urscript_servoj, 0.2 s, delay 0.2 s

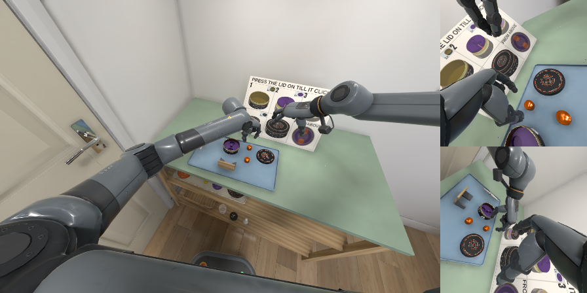R joints 113 78 -131 99 -35 20 116, 609 -196 1007, 26 -10 -96, 51 86 5, 96, tips 17 -13 122, 29 105 124, 6 107 124, -13 40 67. L joints 56 21 -53 78 52 -59 8, 652 -64 883, 0 0 -100, -65 76 0, 27, tips 16 -16 123, 26 -76 125, 6 -44 74, -13 -40 66. Torso joints 649. Base. Camera 127 11 1401, 65 9 -75, 14 -99 0
servoj([1.9637, 1.3571, -2.2907, 1.7289, -0.6138, 0.3516, 2.0306]) # right
rq_move(0) # right
set_thumb([0.017, -0.013, 0.122]) # right
set_index([0.029, 0.105, 0.124]) # right
set_middle([0.006, 0.107, 0.124]) # right
set_ring([-0.013, 0.040, 0.067]) # right
servoj([0.9751, 0.3729, -0.9306, 1.3543, 0.9074, -1.0237, 0.1433]) # left
rq_move(183) # left
set_thumb([0.016, -0.016, 0.123]) # left
set_index([0.026, -0.076, 0.125]) # left
set_middle([0.006, -0.044, 0.074]) # left
set_ring([-0.013, -0.040, 0.066]) # left
set_torso([0.649])
set_base([0.000, 0.000, 0.0000])

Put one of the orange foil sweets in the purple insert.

servoj([1.9624, 1.3572, -2.2896, 1.7282, -0.6127, 0.3524, 2.0293]) # right
set_index([0.029, 0.106, 0.123]) # right
servoj([0.9985, 0.3615, -0.9235, 1.3124, 0.9977, -1.0123, 0.0114]) # left
rq_move(184) # left
set_thumb([0.017, -0.017, 0.123]) # left
set_middle([0.006, -0.044, 0.075]) # left
set_base([0.000, 0.000, -0.0002])
